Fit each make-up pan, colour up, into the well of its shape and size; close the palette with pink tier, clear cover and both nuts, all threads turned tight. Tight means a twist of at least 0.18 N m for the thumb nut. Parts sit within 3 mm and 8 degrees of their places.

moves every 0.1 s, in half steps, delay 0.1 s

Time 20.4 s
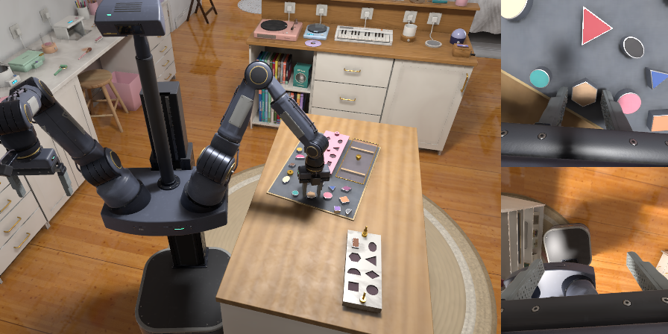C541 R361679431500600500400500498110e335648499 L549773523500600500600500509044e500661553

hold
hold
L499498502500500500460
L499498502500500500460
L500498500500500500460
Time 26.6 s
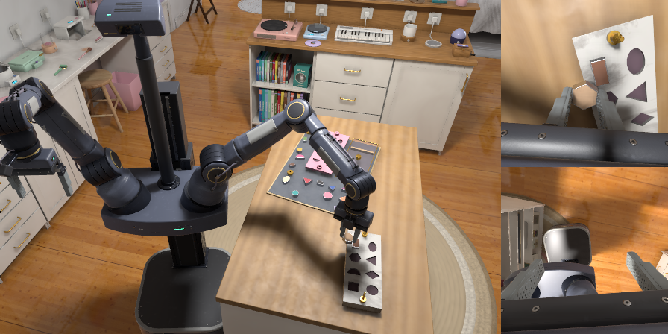C541 R362679431500600500400500498110e335647499 L573762456500600500580500440033e536688521

L512514462501516498500
L504512482498510499500
hold
hold
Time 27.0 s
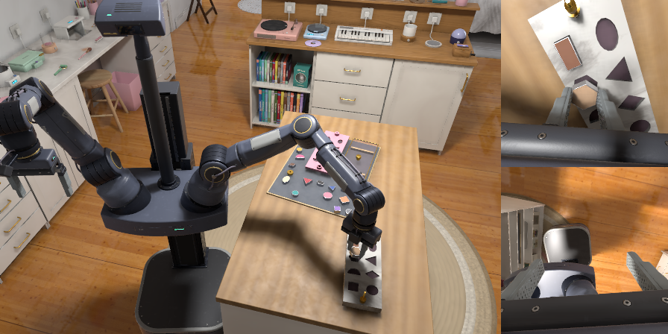C541 R362679431500600500400500498110e335647500 L576765448500600500573500432033e538692516

L499498502
L499498502
L499504502
L499516502
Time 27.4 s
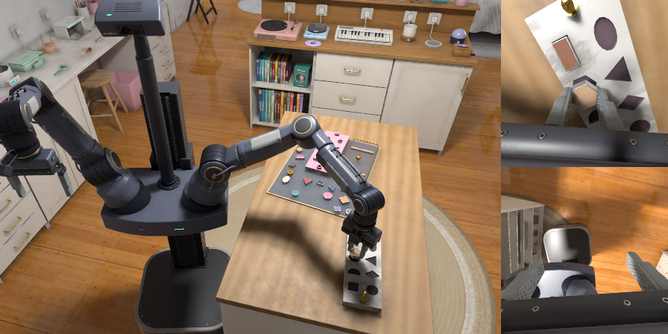C541 R361679431500600500400500498110e335647499 L576765448500600500573500432033e538692516

L499520502
L499514502
L498510503
L498508503
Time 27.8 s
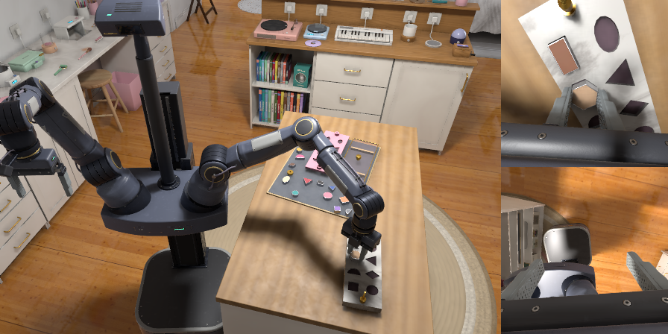C541 R361679431500600500400500498110e335647499 L576769449500600500573500431033e539694516

L499508502
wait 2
L499500502500500500510
L499500502500500500505
hold
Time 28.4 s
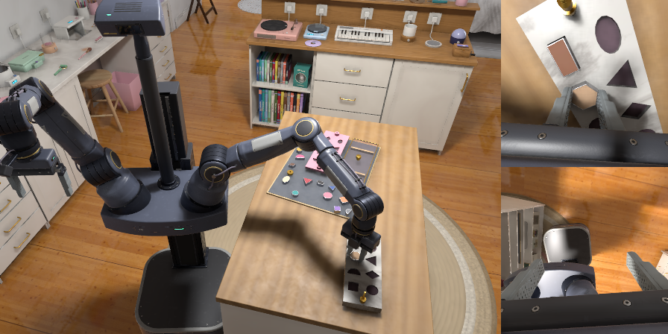C541 R361679431500600500400500498110e335647499 L576770449500600500573500432033e539695515

hold
hold
hold
L496486502
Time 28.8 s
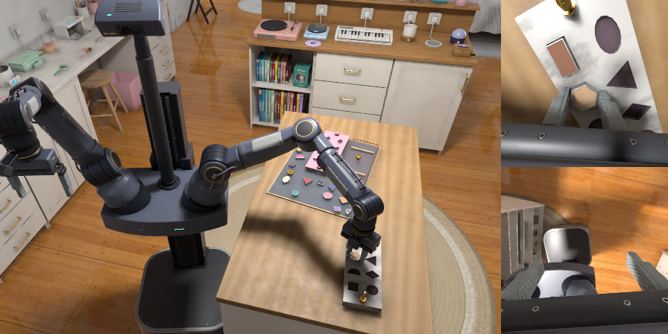C541 R362679431500600500400500498110e335647499 L577771449500600500573500432038e539695515

L498468503
L490460520
L476466551
L461476577
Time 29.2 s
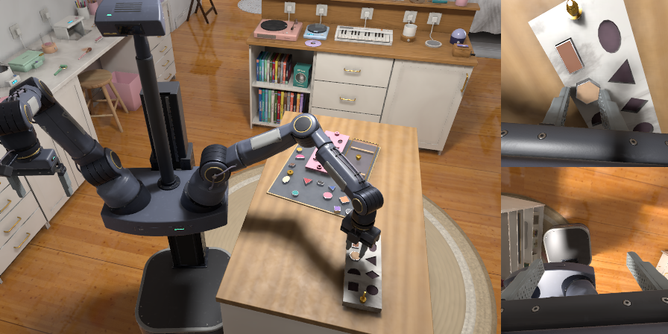C541 R362679431500600500400500498110e335647500 L574764453500600500573500432038e536689520

L454484589
L455490592500502500500
L453492595e452454574
L454494594
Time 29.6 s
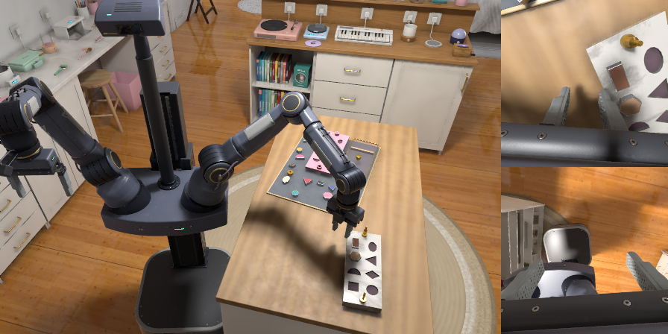C541 R361679431500600500400500498110e335648499 L564762472501600500572499431038e527678536

L454494594
L454496594
L453496595
L453498595502502501500e432470557
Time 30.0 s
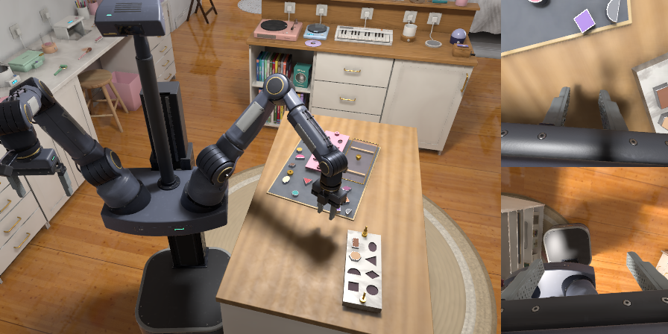C541 R361679431500600500400500498110e335648499 L555761492501600500572499431038e512668548

L453498595e431480561
L455500595e433488562
L454500596499500502500
L454502596
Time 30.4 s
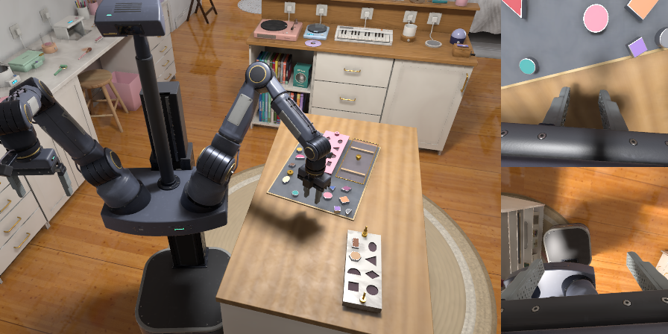C541 R361679431500600500400500498110e335648499 L544761511500600500571499430038e497665561

L454504594e424508561
L453504595502502501500e420514561
L453506595e417518557
L456508590e418518548
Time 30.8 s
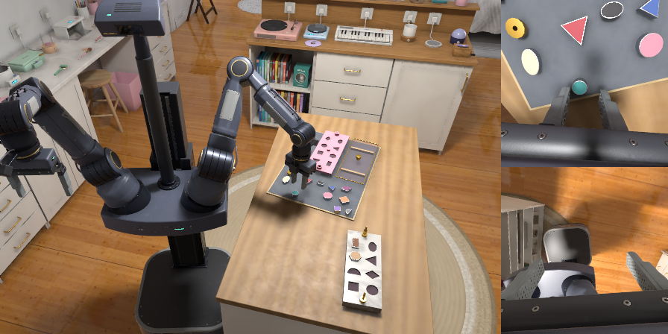C541 R361679431500600500400500498110e335648499 L534762531500600500571500429038e480667574

L459510585e424518540
L469514565e444516526
L478520543
L490516520
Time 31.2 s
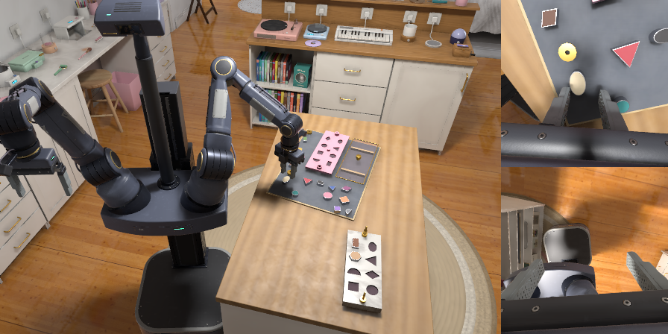C541 R361679431500600500400500498110e335648499 L527766545500600500571500429038e467671580

L497508508
hold
hold
hold
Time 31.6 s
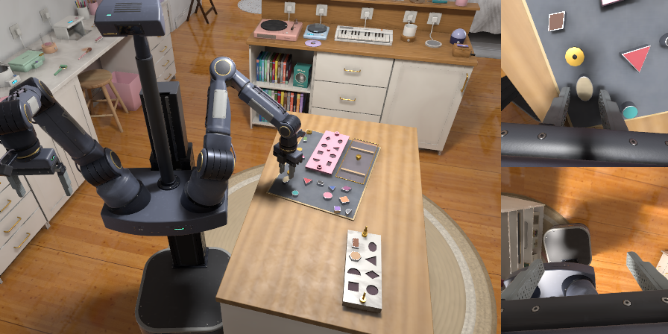C541 R361679431500600500400500498110e335648499 L527767546500600500571500429038e467671580

L498514499500494500500
L498530499500488500500
L498532499
L498524499
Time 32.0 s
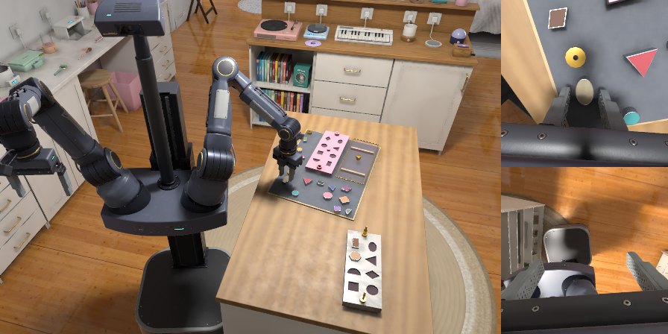C541 R361679431500600500400500498110e335648499 L527772546500600500574500433038e470671580

L498512499
hold
hold
L499498502500500500462
hold
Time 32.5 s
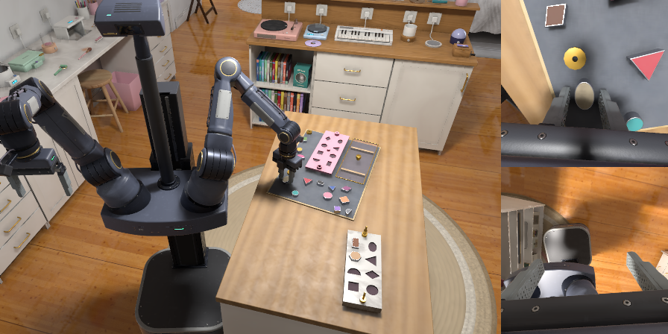C541 R361679431500600500400500498110e335648499 L526773546500600500574500433038e471671580

L500500500
hold
hold
hold
L500496500
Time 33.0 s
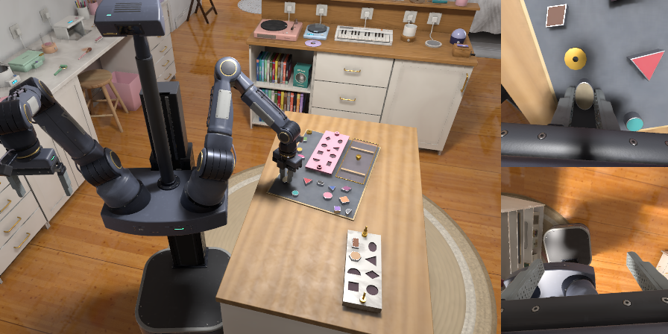C541 R361679431500600500400500498110e335648499 L526773546500600500574500433025e471671580

L500478500e485498502
L502458497e478492498
L519448474500496500500e502482485
L539450449500492500500e536476473
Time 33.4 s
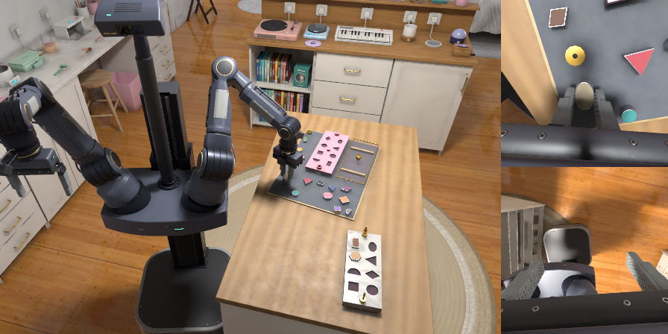C541 R361679431500600500400500498110e335648499 L528766544500600500575500434025e469670579

L552454431500490500500e558474463
L555460426500492500500e565476456
L556464422500492500500e567478452
L556466422498490499500e566482447
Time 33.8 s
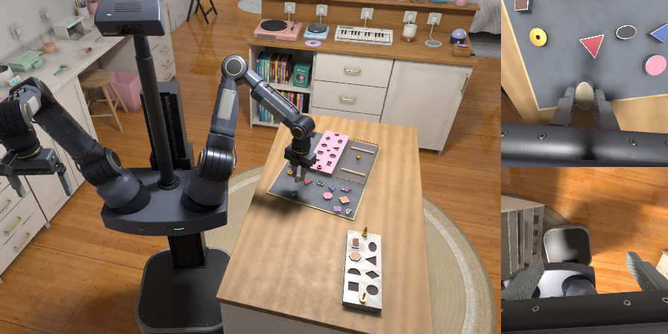C541 R361679431500600500400500498110e335648499 L540757528500600501579501439025e483664570

L557468423498490499500e564484443
L557472423498492499500e561488439
L560474419500492500500e562492435
L560476419501490498500e562498435
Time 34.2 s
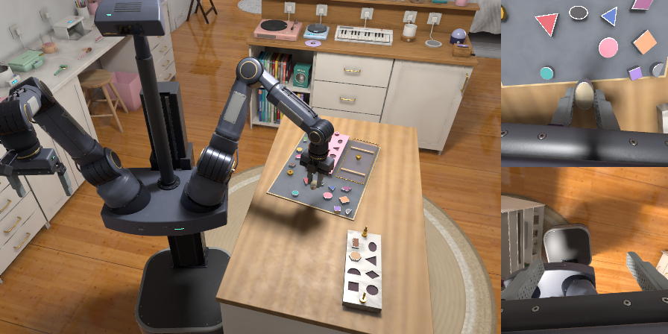C541 R361679431500600500400500498110e335648499 L553751512499600500583501445025e497662557

L560478419499490497500e560506441
L558480421498492499500e563516447
L561484418498492499500e569528449
L559488417498492499500e570538452
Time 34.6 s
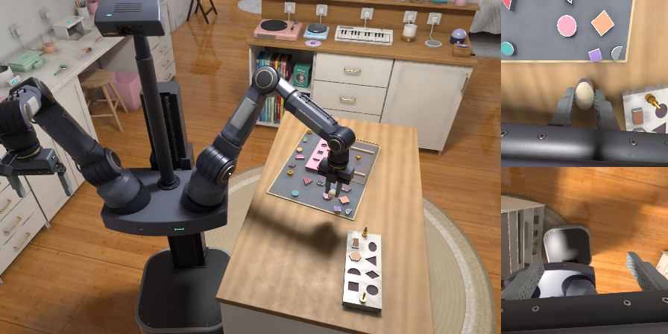C541 R361679431500600500400500498110e335648499 L566747495499600500587501450025e511665545

L559494417499492497500e571548450
L558498418501490498500
L559506417500490500500
L558514418498492499500
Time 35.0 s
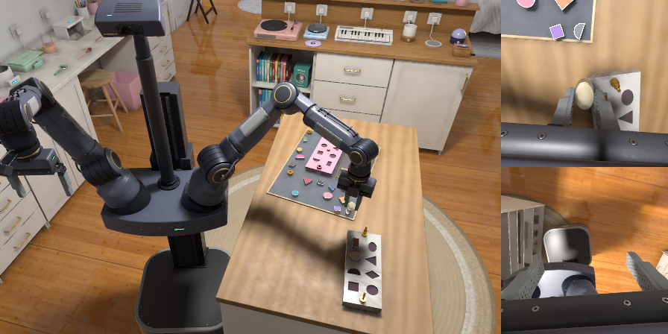C541 R361679431500600500400500498110e335648499 L579747477499600500590501457025e526676533

L556528422499492497500
L552542428499492497500
L541558441499492497500
L530566460498492499500
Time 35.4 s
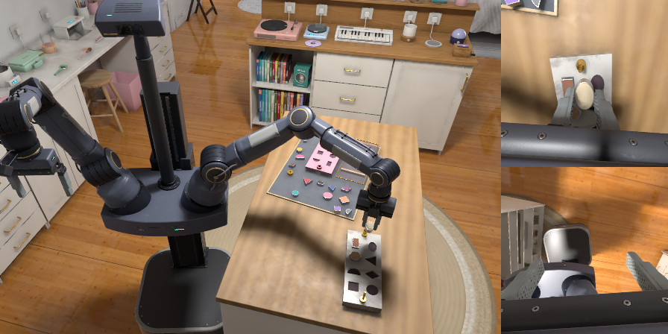C541 R362679431500600500400500498110e335648499 L591756462500600500593501463025e537691518

L517554480
L506538494498498499500
L500518500
hold
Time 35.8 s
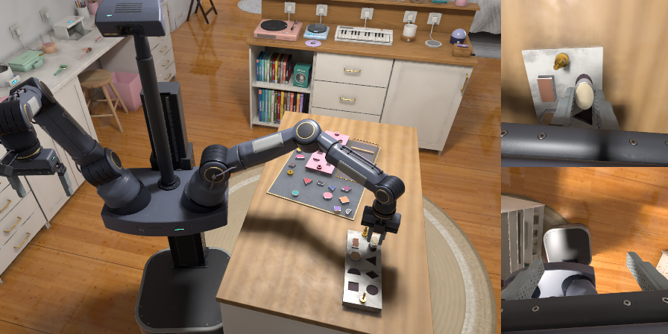C541 R361679431500600500400500498110e335648499 L593765459500600500594500465025e540697515

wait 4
L496496502
hold
L498498503
hold
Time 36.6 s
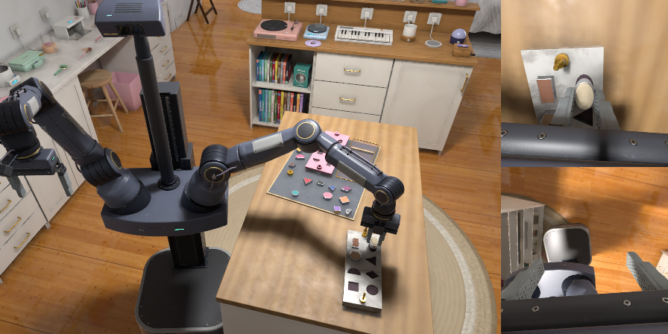C541 R361679431500600500400500498110e335648499 L593765459500600500594500465025e540697516

hold
L499510502
L496520502
L496520502
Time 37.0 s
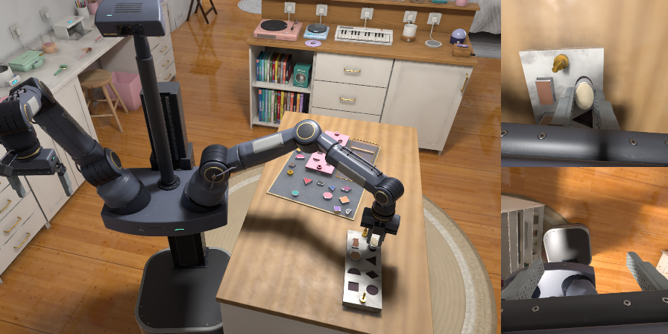C541 R362679431500600500400500498110e335648499 L593767459500600500594500465025e540698516

L499512502
L499508502
L498508503
L498504503
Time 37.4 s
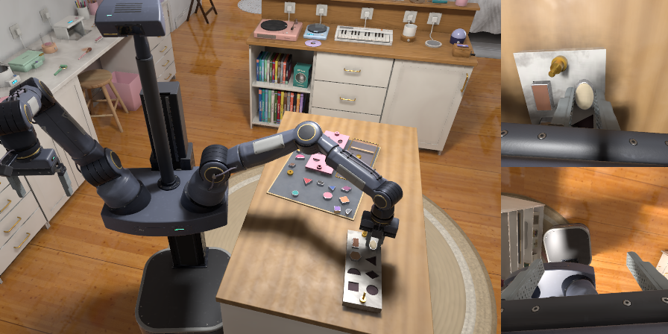C541 R361679431500600500400500498110e335648499 L593770459500600500594500465025e540699516

hold
hold
L498500503500500500510
L498500503500500500506
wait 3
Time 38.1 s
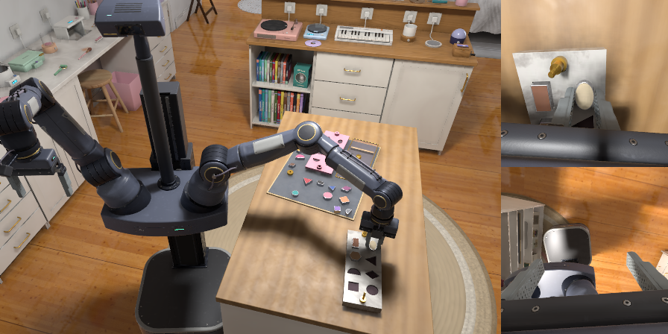C541 R362679431500600500400500498110e335648499 L593770459500600500594500465033e540699516

L499498502
L497488501
L497470501
L497444512501504498504
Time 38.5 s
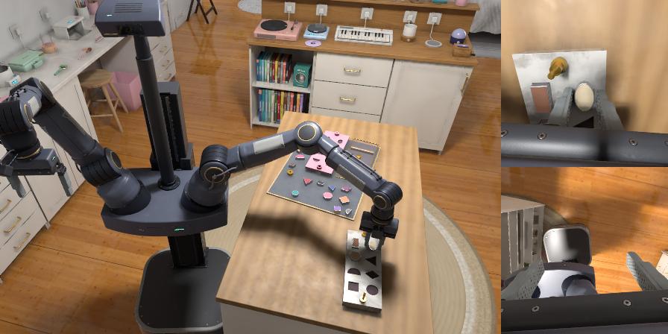C541 R362679431500600500400500498110e335648499 L593769459500600500594500465031e540698516

L496426528500512500500
L492424554500518500500
L490438581500520500500
L488460599500520500500
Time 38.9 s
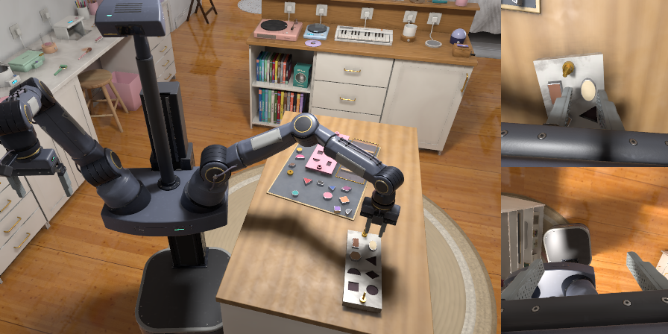C541 R361679431500600500400500498110e335648499 L592755467500600500590500456035e536688524

L488480606500520500500
L488494610500520500500
L486504609499520502500
L487512608501520503500
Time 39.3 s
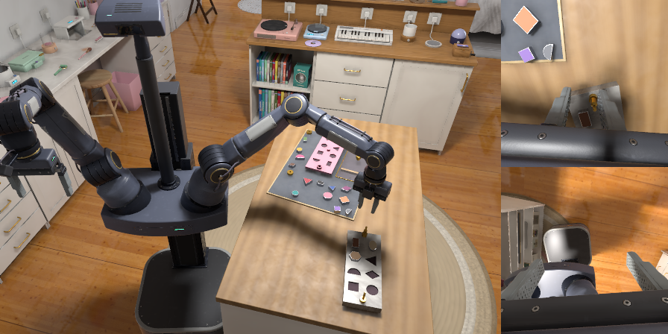C541 R362679431500600500400500498110e335648499 L590752490501600500582499443035e528681540

L487520608502520501500
L487524605500520500500
L488530606500520500500
L489534601500520500500
